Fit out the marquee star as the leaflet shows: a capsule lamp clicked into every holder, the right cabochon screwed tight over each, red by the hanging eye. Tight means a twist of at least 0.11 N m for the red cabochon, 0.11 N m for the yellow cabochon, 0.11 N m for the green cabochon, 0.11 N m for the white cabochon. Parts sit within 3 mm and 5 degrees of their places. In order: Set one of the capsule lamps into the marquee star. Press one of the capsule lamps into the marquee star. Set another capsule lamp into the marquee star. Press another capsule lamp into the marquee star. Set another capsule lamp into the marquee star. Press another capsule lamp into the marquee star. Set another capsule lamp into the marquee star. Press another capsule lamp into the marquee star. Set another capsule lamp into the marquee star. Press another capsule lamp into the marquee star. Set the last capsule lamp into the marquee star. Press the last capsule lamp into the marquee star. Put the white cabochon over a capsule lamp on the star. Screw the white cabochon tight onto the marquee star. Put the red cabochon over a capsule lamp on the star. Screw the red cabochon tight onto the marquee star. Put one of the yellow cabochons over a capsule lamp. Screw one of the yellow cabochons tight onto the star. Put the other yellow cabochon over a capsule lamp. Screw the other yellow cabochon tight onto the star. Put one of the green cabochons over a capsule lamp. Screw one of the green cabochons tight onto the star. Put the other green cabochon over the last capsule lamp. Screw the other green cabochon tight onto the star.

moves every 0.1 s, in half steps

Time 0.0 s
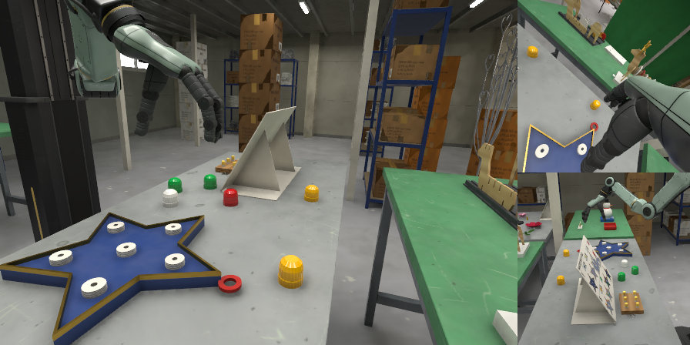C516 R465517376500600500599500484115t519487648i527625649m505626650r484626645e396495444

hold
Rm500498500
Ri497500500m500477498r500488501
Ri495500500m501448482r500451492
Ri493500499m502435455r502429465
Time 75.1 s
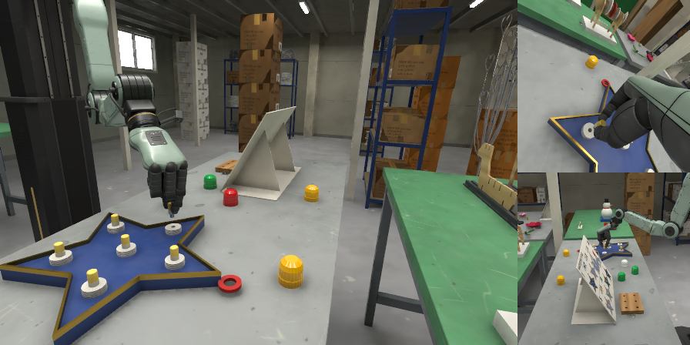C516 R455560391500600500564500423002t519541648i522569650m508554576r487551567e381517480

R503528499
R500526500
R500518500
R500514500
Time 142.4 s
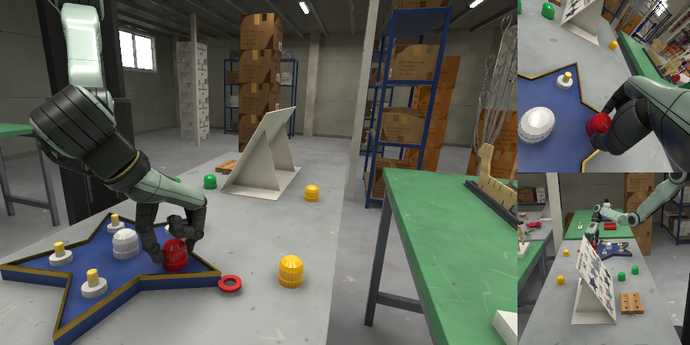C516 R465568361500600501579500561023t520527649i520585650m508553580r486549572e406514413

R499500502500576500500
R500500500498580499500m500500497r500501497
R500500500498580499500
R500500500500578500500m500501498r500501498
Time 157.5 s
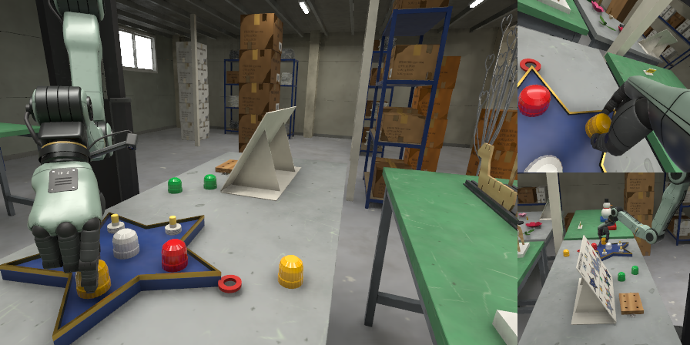C516 R439567343500600501536501407024t520526648i520583650m508554576r486552567e388536442

R500504500499568502500
R500502500499568502500
R500502500499568502500
R500502500499570502500
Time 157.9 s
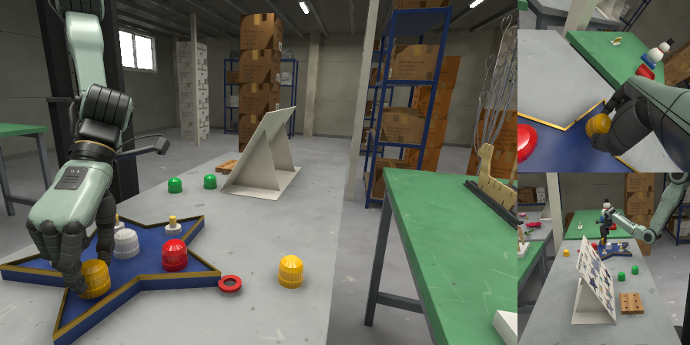C516 R439567343500600500485500401024t520526648i520583650m508554576r486552567e393535443

R500502500499574502500
R500502500500576500500
R500504500502578501500
R500502500501580503500
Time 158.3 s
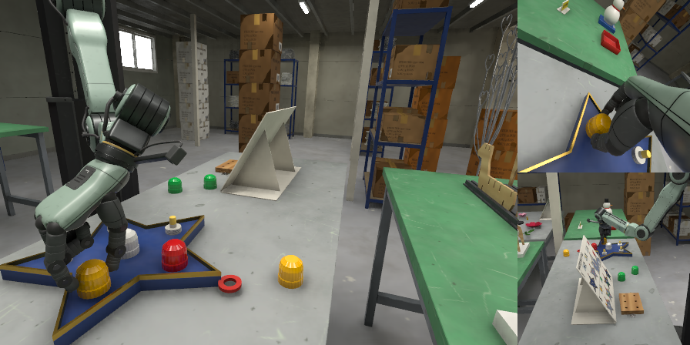C516 R438567343501600500433501426024t519526648i520583650m508554576r486552567e403530436

R500502500501580503500
R500502500502580501500
R500502500502568501500t501506499i500494499
R502502501501538503500t500501500i500499500
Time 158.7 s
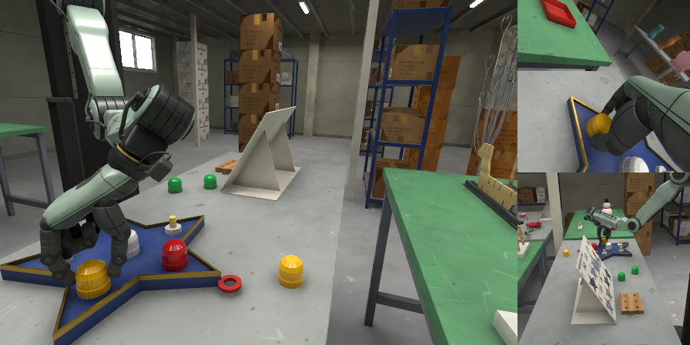C516 R438567343500600500405500470024t519526648i520583650m508554576r486552567e413519425

R502500501502506501500t500499500i500501500
R502500501502484501500
R499502502500462500500t500499500i501500500
R500502500500438500500t500498500i500501500
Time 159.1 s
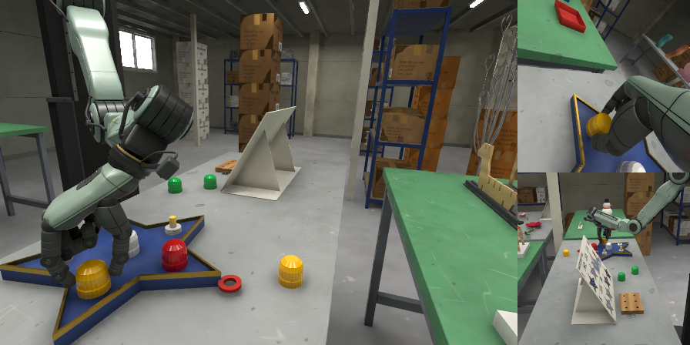C516 R439567343500600500412500452026t519525648i520586650m508554576r486552567e412521427

R500500500500424500500t500495500i500504500
R500498500499422497500i499508499m500499506r500498505
R500500500499422497500m500499507r500498506
R500500500498422499500t501499500i500503500m500500507r500499506
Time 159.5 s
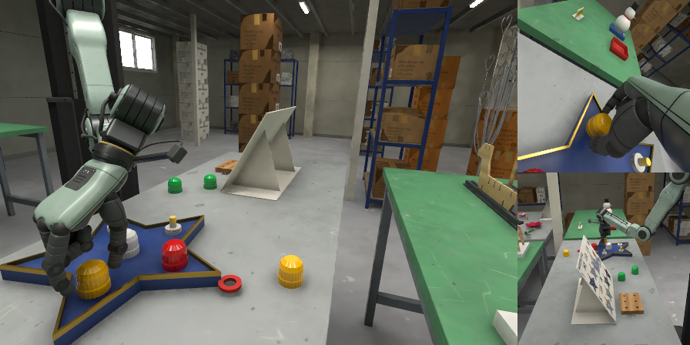C516 R439567343500600501456501410034t519520648i519593650m508553582r486550572e401531438

R500500500498426499500m500500507r500499507
R498502499501430498500m500500506r500499506
R498502499501432498500i500499500m500499505r500498505
R500500500499434497500
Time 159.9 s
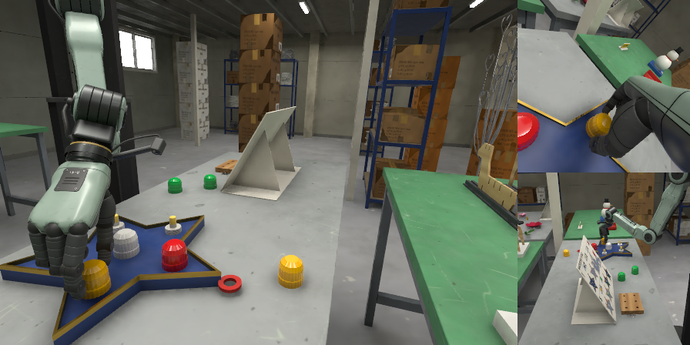C516 R439567343499600501509501400033t520520648i520592650m508553588r486549579e392535443

R500500500499434497500
R500500500501434498500m500500501r500500501
R500500500501436498500
R498500499501434498500
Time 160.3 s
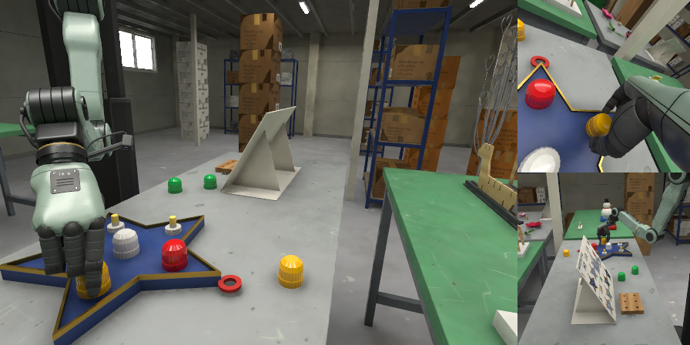C516 R439567343499600500556500417033t520520648i520592650m508552590r486548580e388536442

R498500499501434498500
R501500498501434498500
R500500500503430499500
R500500500503426499500
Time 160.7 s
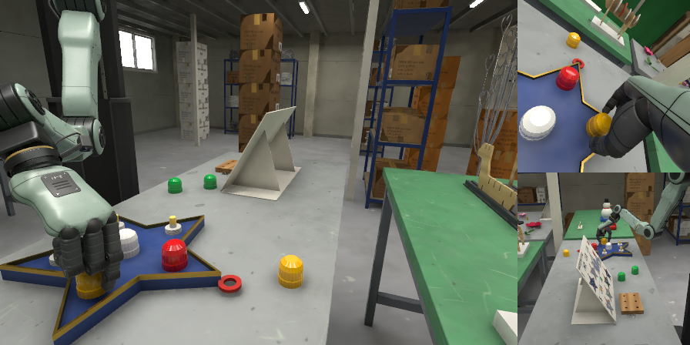C516 R439567343499600499591501458033t520520648i520592650m508552590r486548580e386532433

R501498498503424499500
R498498499503422499500
R498498499503420499500
R500498500504420500500t500503500i500496500
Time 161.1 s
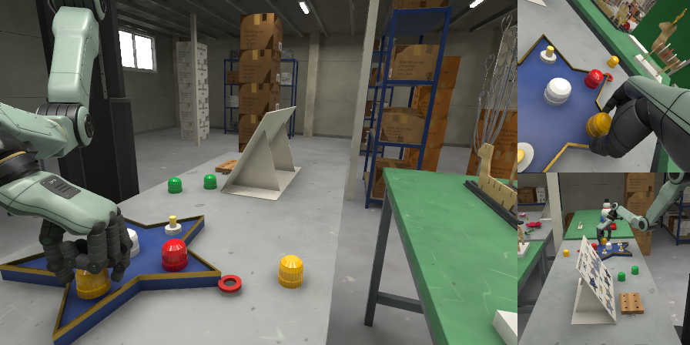C516 R439567343500600499599500517033t520520648i520592650m508552590r486548580e388523418

R500498500504422500500t500505500i500495500
R500498500502428501500i500495500
R502496501502446501500t500504500i500495500
R499496502502468501500t500503500i500495500
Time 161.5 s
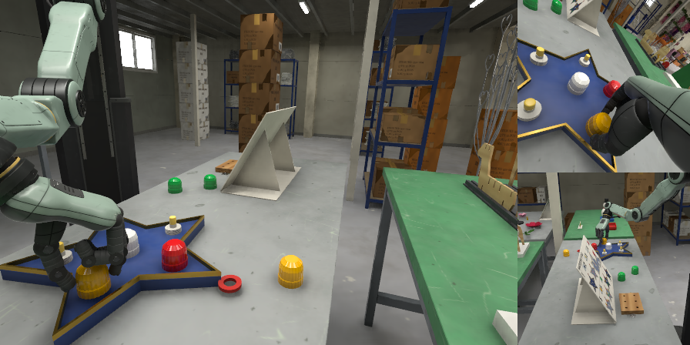C516 R439567343500600500580500560025t520525649i520586650m508552590r486548580e393509404

R499498502500486500500t499503500i500495500
R499498502500496500500t500501500i500498500
Rt500505499i501494499m500500498r500500498
Rt501509498i502490497m500499496r500500496
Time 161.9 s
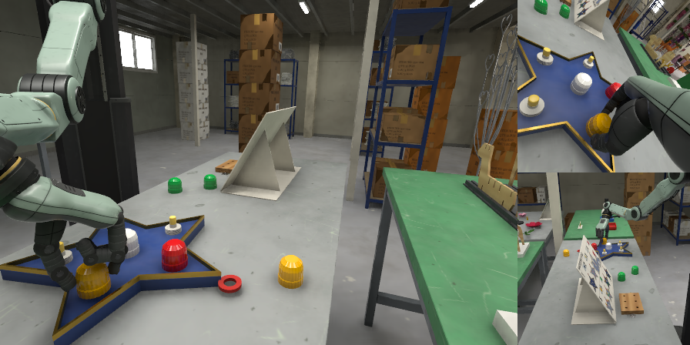C516 R439567343500600500577500563024t519526649i520585650m508552589r486548579e394507402

Rt501511498i502488497
Rt501512498i502487497m500500496r500500496
Ri501488498m500500496r500500497
Rm500500496r500500497
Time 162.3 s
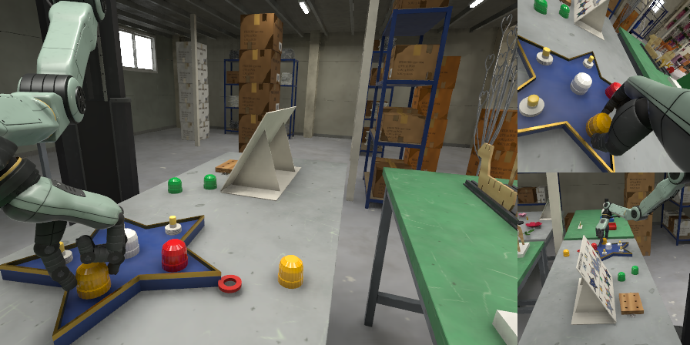C516 R439567343500600500577500563022t519527648i520584650m508552583r486549574e394507402

Rm500500496r500501497
hold
R498498499m500500496r500501497
hold
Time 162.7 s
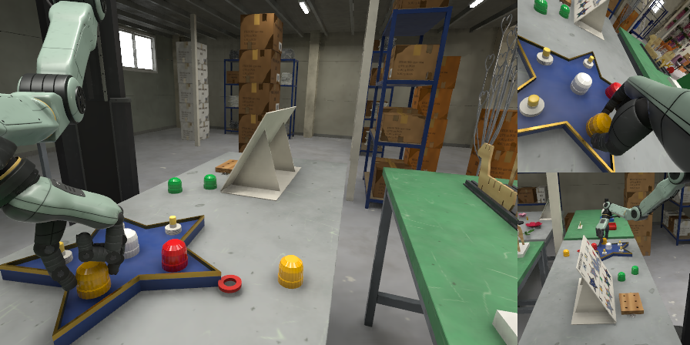C516 R439567343500600500577500563022t519527648i520584650m508552579r486550571e394507402

Rm500501497r500501497
hold
R500498500500514500500
R500498500500540500500m500501499r500501499
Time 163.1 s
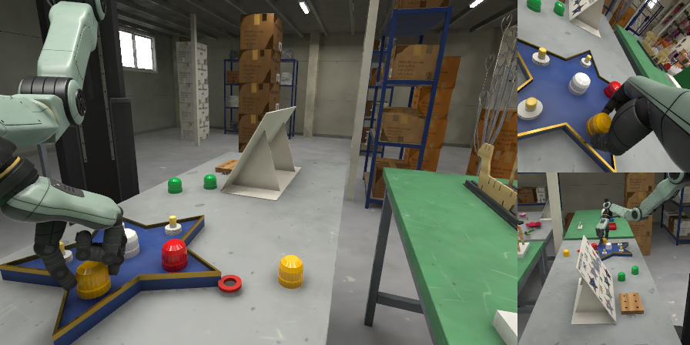C516 R439567343500600500583500556023t519527648i520584650m508553577r486551568e394509403

R500498500500560500500
R498498499500570500500
R498498499500576500500
R500498500498582499500
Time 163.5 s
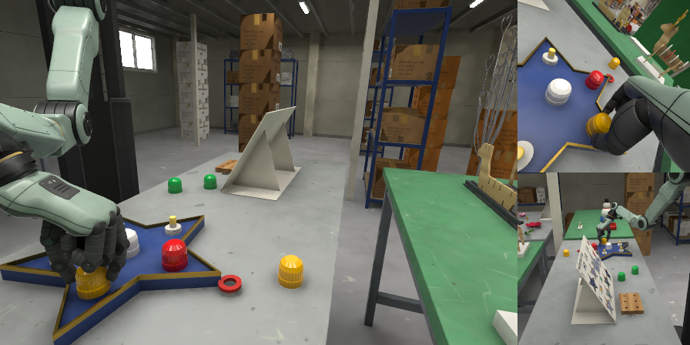C516 R439567343500600501600500504023t520527648i520584650m508554576r486551568e388522416

R500498500498582499500
R499498502498578499500
R500498500500576500500
R500498500499574502500
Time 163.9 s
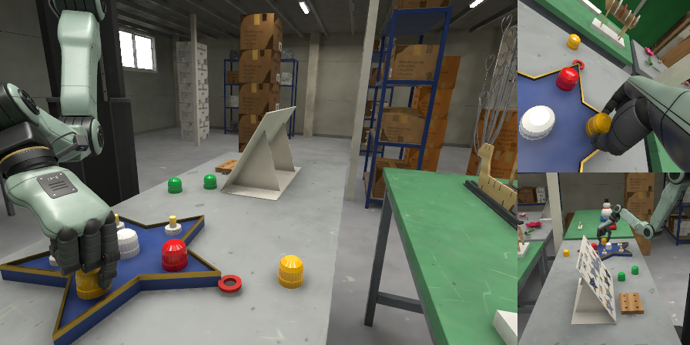C516 R439567343500600501584500446023t520527648i520584650m508554576r486551568e386532432

R500498500497570501500
R499498502497568501500
R499498502499566502500
R500498500500564500500
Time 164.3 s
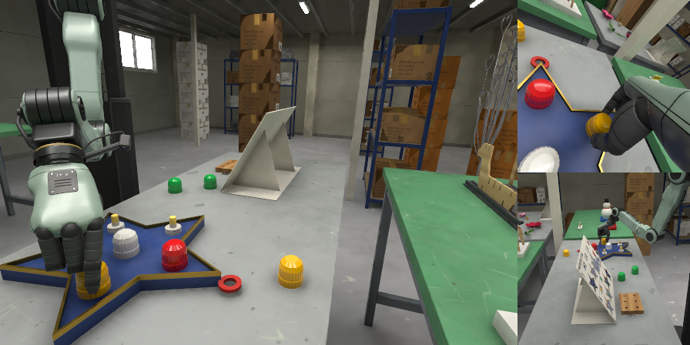C516 R439567343500600500546500411023t519527648i520584650m508554576r486551568e387536442

R500498500500564500500
R499498502499566502500
R499498502499568502500
R500498500501568503500
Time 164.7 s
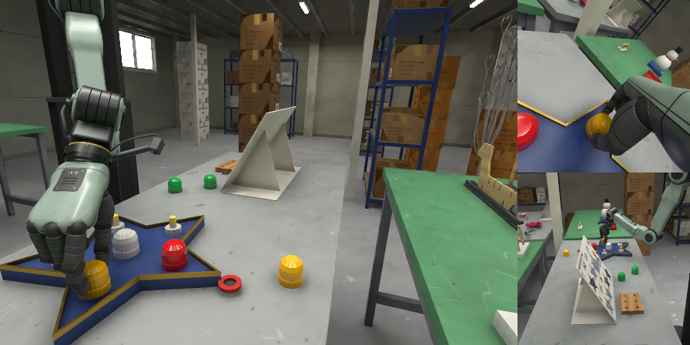C516 R439567343501600500496500400023t519527649i520584650m508554576r486551568e392536444

R500498500501570503500
R500498500499572502500
R500498500500574500500
R500498500502578501500
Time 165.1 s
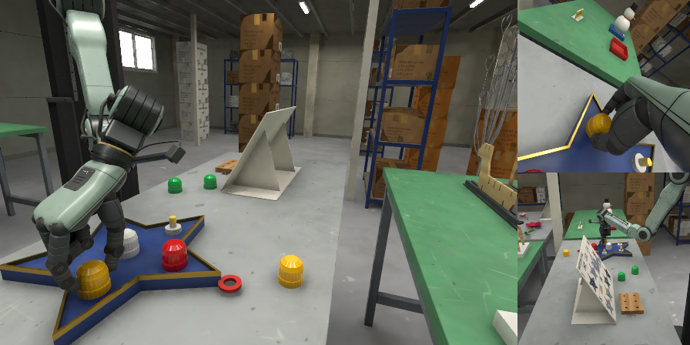C516 R438567343501600500443500418023t519527649i520584650m508554576r486551568e400532439

R500498500502580501500
R500498500501580503500
R500498500502578501500t503511498
R500498500502560501500t502506499i501494499
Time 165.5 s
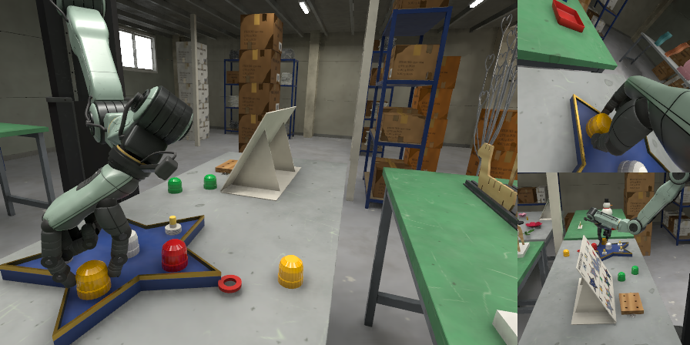C516 R438567343500600499407500464023t519526649i520583650m508554576r486551568e412521427

R500498500502532501500t501500500i500499500
R499498502502504501500t500499500i500501500
R500498500503480499500
R502500501503458499500t500499500i500501500
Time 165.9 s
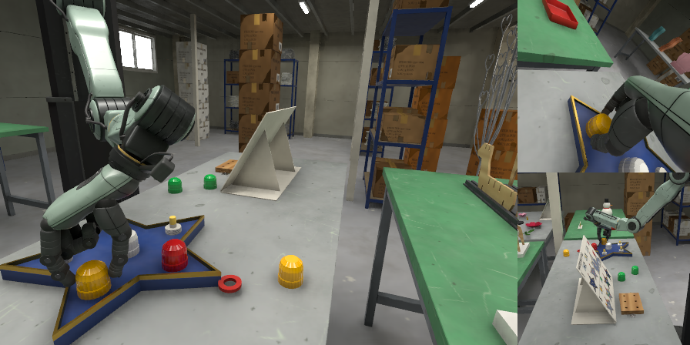C516 R439567343500600500408500461026t519525649i519586650m508554576r486551568e413519425

R499500502502436501500i500501500
R499502502500424500500t500495500i500505500m500500501r500500501
R499502502498422499500i500507500m500499506r500498505
R499502502498420499500t500497500i500505500m500500507r500499506
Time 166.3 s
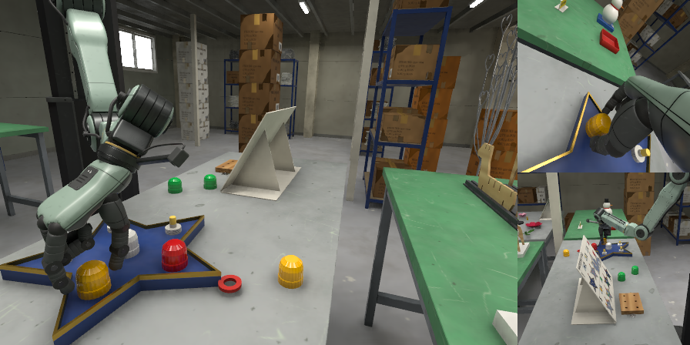C516 R439567343499600500444500417033t519520649i519591650m508553579r486550571e404529436

R500502500501422498500m500500507r500499506
R500500500501426498500m500500507r500499506
R498500499499430497500m500499506r500499505
R500502500499432497500r500499504
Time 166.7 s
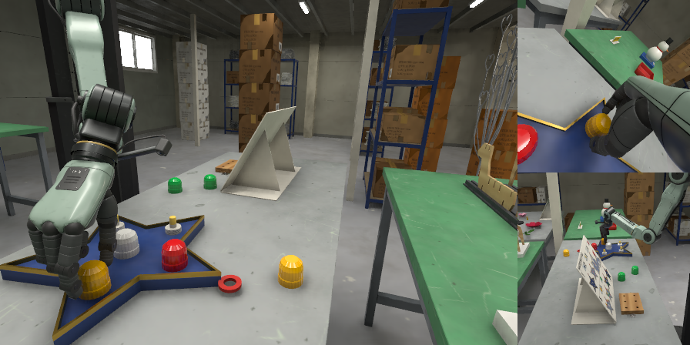C516 R439567343499600500497500400033t519520649i519592650m508552588r486549578e394535443

R500502500501434498500
R500500500501434498500m500500501
R500502500501434498500r500500501
R500502500501434498500
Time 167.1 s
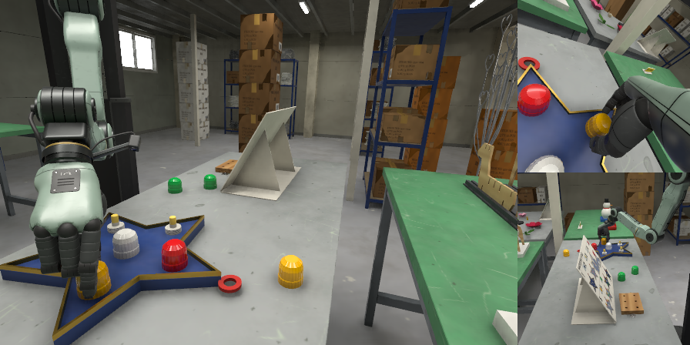C516 R439567343499600500546501411033t519520649i519592650m508552589r486549579e388536443

R500500500501434498500
R500500500501434498500
R500500500502432496500
R500502500503430497500
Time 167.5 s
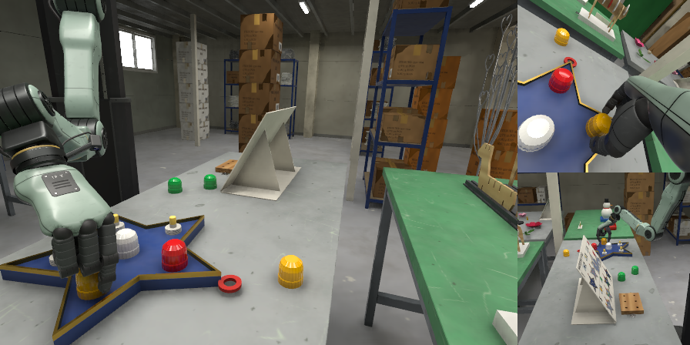C516 R439567343499600499584500446033t519520649i519592650m508552589r486549580e386534436

R498500499503426499500
R498500499503424499500
R500500500503422499500
R500498500503418499500i500498500
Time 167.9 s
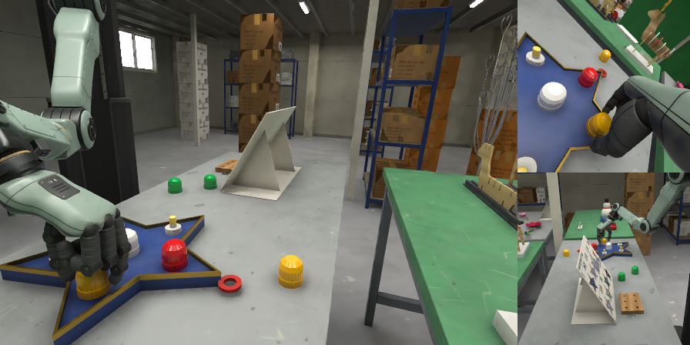C516 R439567343500600499600501503033t519520649i519592650m508552589r486549580e387526422

R500498500503418499500t500504500i500495500
R500498500503424499500t500505500i500494500
R501498503502430501500i500493500
R501496503502448501500t500504500i500493500
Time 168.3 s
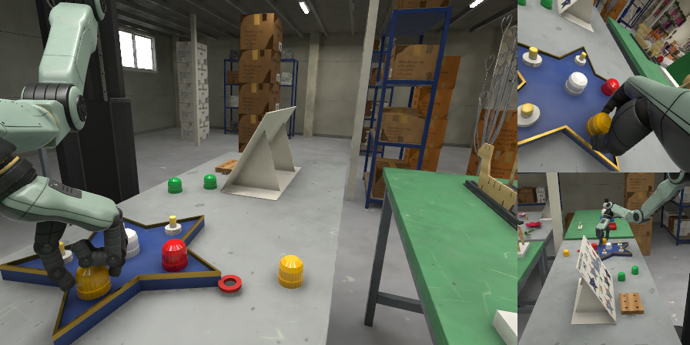C516 R439567343500600500583500556025t519525649i520586651m508552589r486549580e392512406

R500498500502470501500t500504500i500498499
Rt500504500
R497498501500496500500t500502500i501494499
Rt501505499i502489499m500500498r500500498
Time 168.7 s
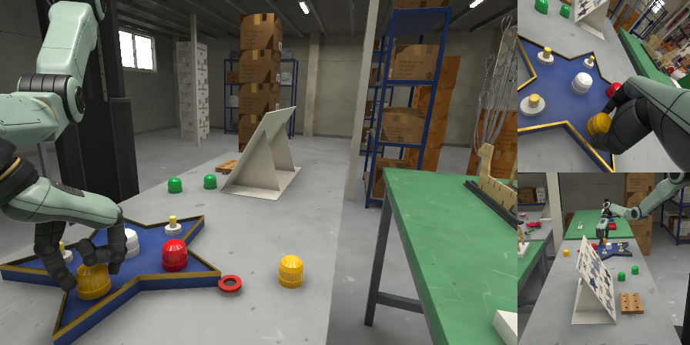C516 R439567343500600500577500564023t519526649i520585650m508552589r486549580e394507402

Rt501509498i502484498m500499496r500500496
Rt501510498i502484497
Ri502486497m500500496r500500496
R498500499500506500500t501511498m500500496r500500497
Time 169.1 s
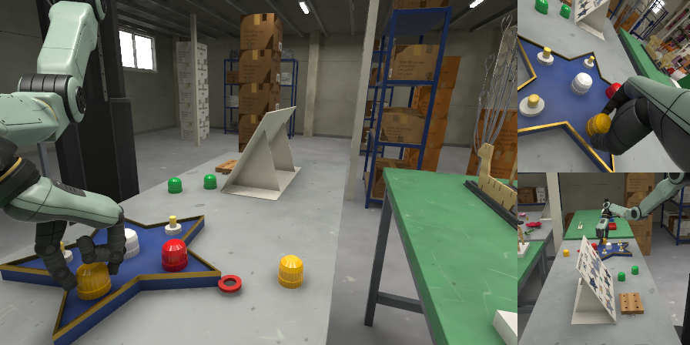C516 R439567343500600500577500563022t519526649i520583650m508552584r486549575e394507402

R498500499500532500500m500500496r500500497
R498500499500558500500m500500496r500501497
R498500499500570500500
R498500499500578500500m500500496r500501497
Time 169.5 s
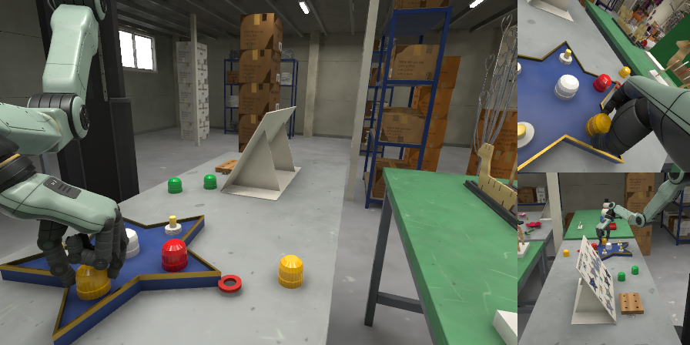C516 R439567343500600500597500525022t519527649i520583650m509552580r486550572e390517411

R498500499500584500500
R498500499500584500500t502511498m500501497r500501497
R497500501500580500500
R497500501498578499500
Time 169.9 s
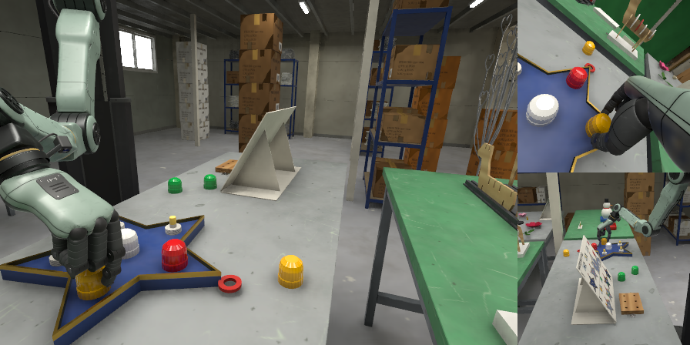C516 R439567343500600501593500464022t519527649i520583650m509553577r486551569e386529427

R497500501497576501500m500501499r500501499
R497500501499572502500
R499500502500570500500
R499500502498568499500
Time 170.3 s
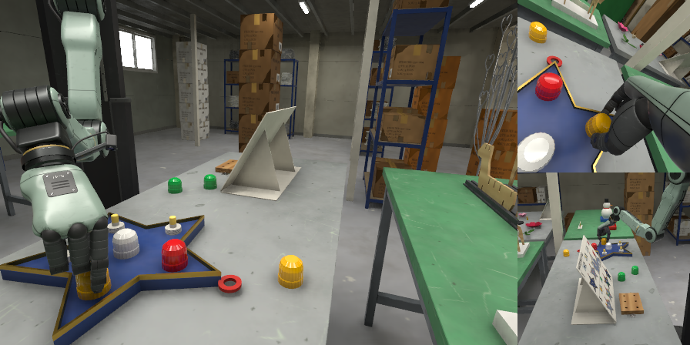C516 R439567343500600501561500420023t520527649i520583650m508554576r486552568e386535439

R499500502499568502500
R499500502499568502500
R499500502499566502500
R499500502499568502500
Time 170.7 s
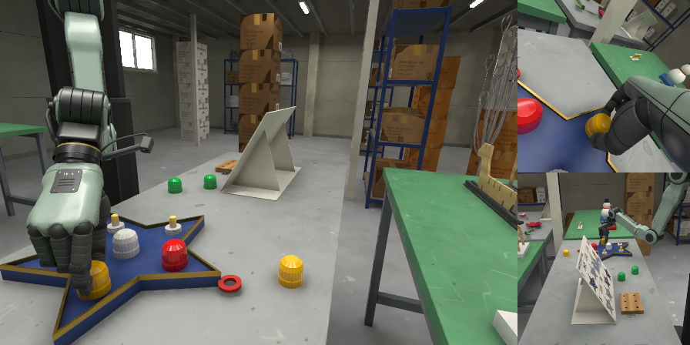C516 R439567343500600501514501401023t520527649i520583650m508554576r486552568e390536444

R499500502499570502500
R499500502500570500500
R501500503500572500500
R501500503499574502500
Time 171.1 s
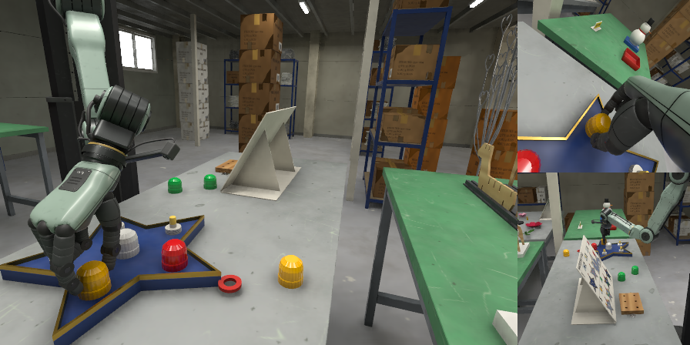C516 R438567343501600500460500408023t520527649i520583650m508554576r486552568e397534441

R502500501501578503500
R502500501502582501500
R502500501502582501500
R502500501501580503500
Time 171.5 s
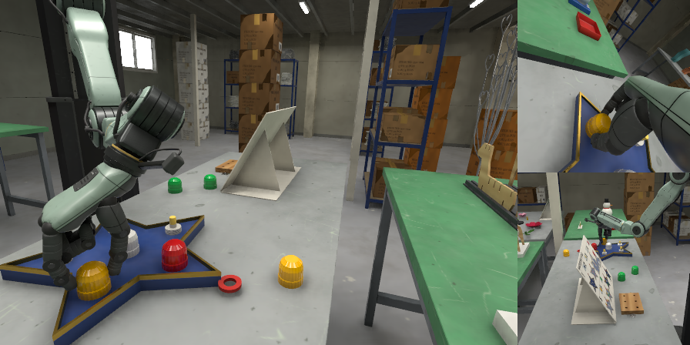C516 R438568343501600500415500448023t520526649i520583650m508554576r486552568e408525431

R502500501501570503500t501507499i501492499
R502498501500542500500t500502500i500498500
R500498500500512500500t500499500i500501500
R500500500500488500500
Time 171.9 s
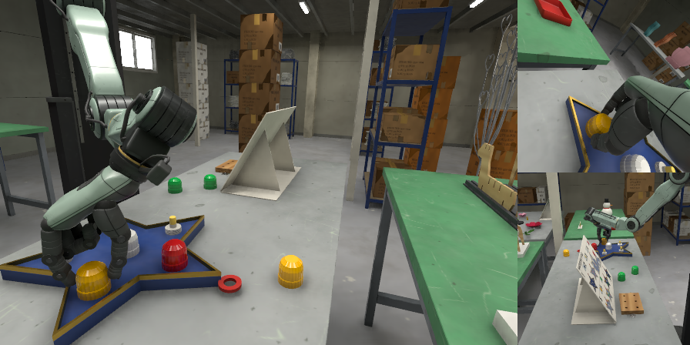C516 R438567343500600500405500470025t519525649i520584651m508554576r486552568e414518424

R500500500500466500500t501499500
R500500500501442498500t500499500i500501500
R500500500501426498500t500496500i500503500
R500500500500422500500t500493500i500508499m500499505r500498504
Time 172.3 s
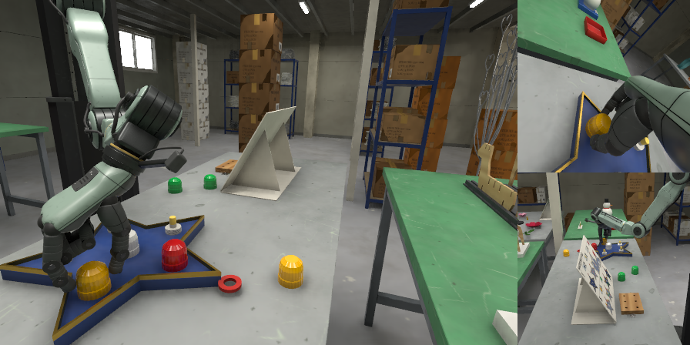C516 R439567343500600501429501430029t520523649i520587651m508554576r486552568e407526432

R500500500498422499500t500495500m500498508r500497507
R500502500498422499500t500498500i500504500m499499510r500497508
R499502502498426499500t500501500m499500507r500499507
R499500502499428497500m500501506r500500505
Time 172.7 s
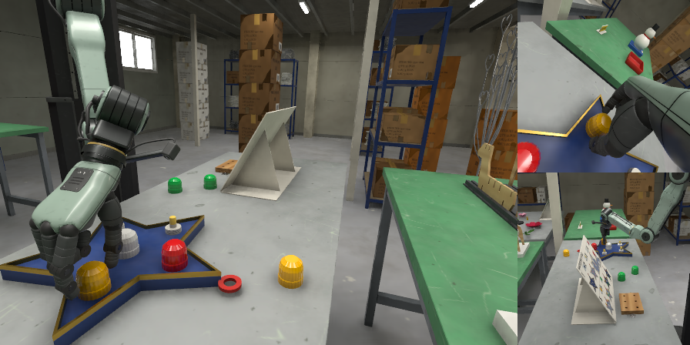C516 R439568343499600501480500402034t520520649i520593650m508552586r486548577e397534442

R498500499501430498500
R498500499501434498500m500500502r500500502
R501500498499436497500
R500500500499436497500
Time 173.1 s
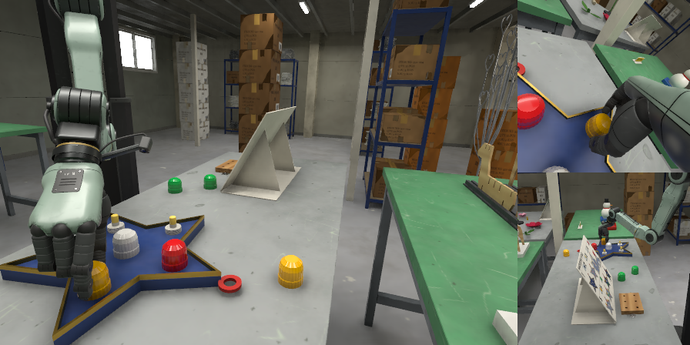C516 R439567343499600500531500405033t520520649i520592650m508552589r486548580e390536444

R500502500501434498500
R498502499501434498500
R498500499501434498500
R500500500503432499500
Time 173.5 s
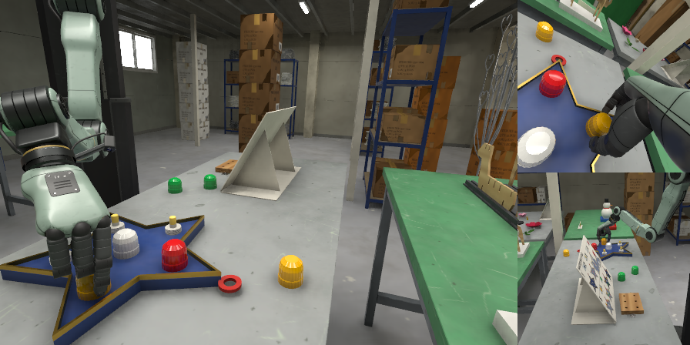C516 R439567343499600499574500433033t520520649i520592650m508552589r486548580e386535439

R501500498503432499500
R499500497503428497500
R500500500503424499500
R500498500503422499500
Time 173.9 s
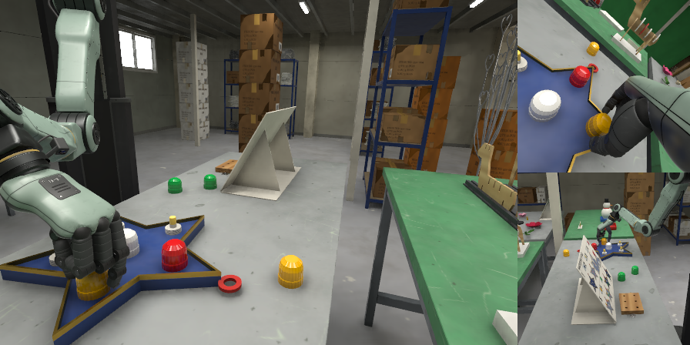C516 R439568343499600499599501484033t520520649i520592650m508552589r486548580e386529427

R500498500503420499500
R500498500503420499500t500503500i500496500
R500498500503424499500t500505500i500494500
R499498502502428501500
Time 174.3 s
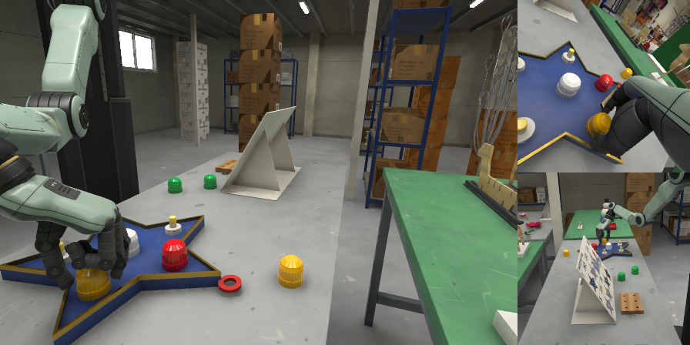C516 R439568343500600499591500542028t520523649i520588650m508552589r486548580e390517411

R499498502502442501500t500505500i500494500
R500498500502462501500t500504500i500494500m500500501
R500498500502482501500t500504500i500496500
R500498500502494501500t499502499i500495499
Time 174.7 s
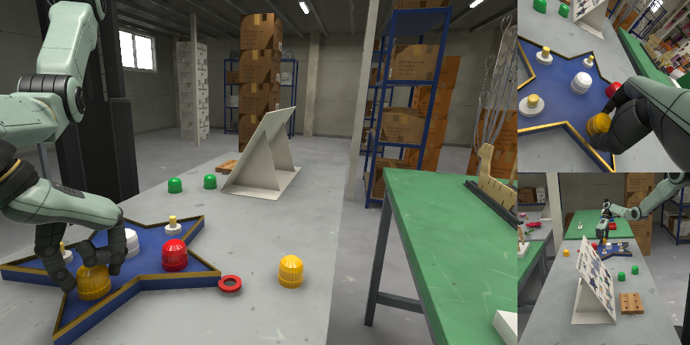C516 R439568343500600500578500563024t520526649i520586651m508552590r486548580e394507402

Rt500507499i501491498m500500497r500500497
Rt500511498i501486497m500499496r500500496
hold
Rt501512498i502486497m500500496r500500497
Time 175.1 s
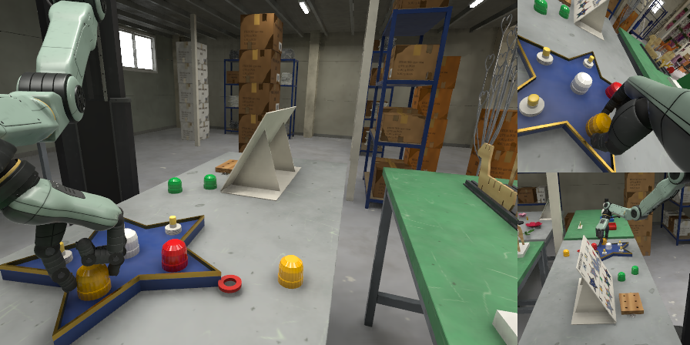C516 R439568343500600501577500563023t520526649i520584650m508551586r486548576e394507402

Rm500500496r500500497
R500498500500518500500m500500496r500500497
R500500500500546500500m500500496r500501497
R497500501498564499500t500513497m500500496r500501497
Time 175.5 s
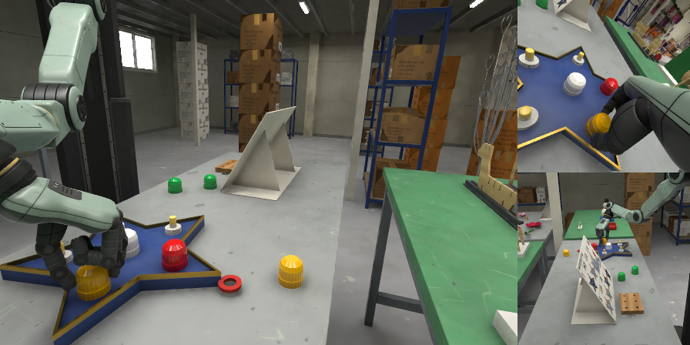C516 R439568343500600501590500544023t520526649i520584650m508552581r486549572e392512406

R497500501498572499500
R498500499500578500500m500501497r500501497
R500500500500580500500
R500500500500578500500
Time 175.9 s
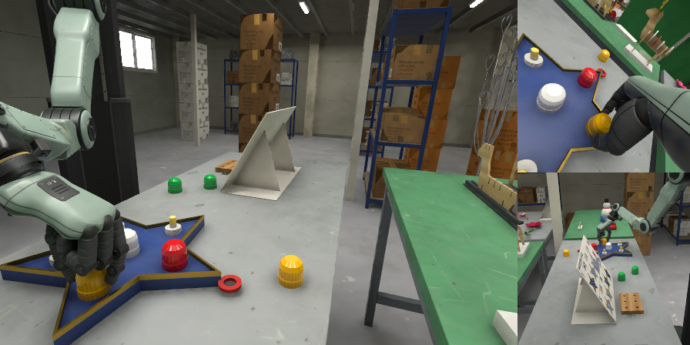C516 R439568343500600501599500486023t519527649i520584650m508553577r486550569e387526421

R500498500498576499500t502512498m500501498r500501498
R500500500497574501500
R500500500499570502500
R500500500499568502500
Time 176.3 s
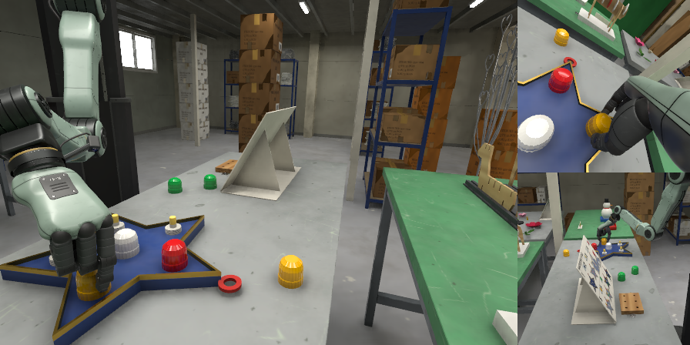C516 R439568343500600501576501435023t520526649i520584650m508554576r486551567e386533435

R499498502497568501500
R499498502497566501500
R500500500499566502500
R500500500499566502500
